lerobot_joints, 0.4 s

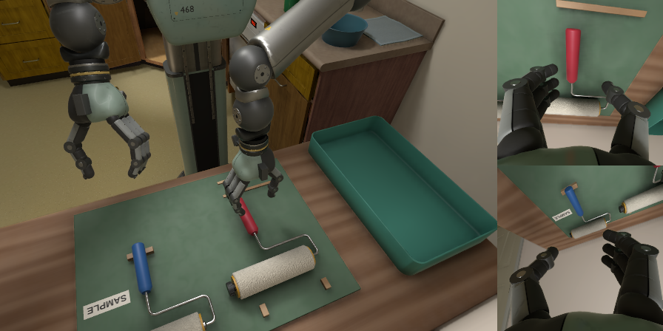R joints 135 59 -125 131 -72 -12 87, 531 -305 271, 52 -8 -85, 31 95 10, 70, tips 0 -45 145, 23 42 146, 0 43 146, -23 43 146. L joints 99 1 -111 80 -69 4 81, 571 -37 103, 14 0 -99, -3 100 0, 68, tips 0 44 145, 23 -42 147, 0 -42 147, -23 -42 147. Torso joints 787. Base. Camera 948 -224 677, -62 27 -74, 37 93 3
{"right_j1.pos": 134.8, "right_j2.pos": 58.8, "right_j3.pos": -124.8, "right_j4.pos": 130.9, "right_j5.pos": -71.7, "right_j6.pos": -11.5, "right_j7.pos": 87.2, "right_grip.pos": 56, "right_thumb_x.pos": 0.0, "right_thumb_y.pos": -44.7, "right_thumb_z.pos": 144.9, "right_index_x.pos": 23.0, "right_index_y.pos": 42.5, "right_index_z.pos": 146.1, "right_middle_x.pos": 0.0, "right_middle_y.pos": 43.5, "right_middle_z.pos": 146.3, "right_ring_x.pos": -23.0, "right_ring_y.pos": 42.9, "right_ring_z.pos": 146.3, "left_j1.pos": 99.0, "left_j2.pos": 1.3, "left_j3.pos": -111.1, "left_j4.pos": 79.7, "left_j5.pos": -69.3, "left_j6.pos": 4.2, "left_j7.pos": 80.6, "left_grip.pos": 54, "left_thumb_x.pos": 0.0, "left_thumb_y.pos": 44.4, "left_thumb_z.pos": 144.9, "left_index_x.pos": 23.0, "left_index_y.pos": -41.8, "left_index_z.pos": 146.6, "left_middle_x.pos": 0.0, "left_middle_y.pos": -41.7, "left_middle_z.pos": 146.9, "left_ring_x.pos": -23.0, "left_ring_y.pos": -41.8, "left_ring_z.pos": 147.0, "t1.pos": 786.6, "forward.pos": 0.0, "left.pos": 0.0, "turn_left.pos": 0.0}

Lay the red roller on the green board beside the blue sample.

{"right_j1.pos": 135.1, "right_j2.pos": 59.1, "right_j3.pos": -124.7, "right_j4.pos": 130.8, "right_j5.pos": -71.9, "right_j6.pos": -11.2, "right_j7.pos": 86.8, "right_grip.pos": 56, "right_thumb_x.pos": 0.0, "right_thumb_y.pos": -45.2, "right_thumb_z.pos": 144.5, "right_index_x.pos": 23.0, "right_index_y.pos": 42.7, "right_index_z.pos": 146.1, "right_middle_x.pos": 0.0, "right_middle_y.pos": 43.1, "right_middle_z.pos": 146.3, "right_ring_x.pos": -23.0, "right_ring_y.pos": 43.0, "right_ring_z.pos": 146.1, "left_j1.pos": 104.9, "left_j2.pos": 19.5, "left_j3.pos": -108.9, "left_j4.pos": 110.9, "left_j5.pos": -64.6, "left_j6.pos": -15.1, "left_j7.pos": 91.0, "left_grip.pos": 56, "left_thumb_x.pos": 0.0, "left_thumb_y.pos": 45.3, "left_thumb_z.pos": 144.9, "left_index_x.pos": 23.0, "left_index_y.pos": -43.1, "left_index_z.pos": 146.5, "left_middle_x.pos": 0.0, "left_middle_y.pos": -43.2, "left_middle_z.pos": 146.8, "left_ring_x.pos": -23.0, "left_ring_y.pos": -43.2, "left_ring_z.pos": 146.9, "t1.pos": 784.1, "forward.pos": -0.1, "left.pos": -0.1, "turn_left.pos": 0.0}
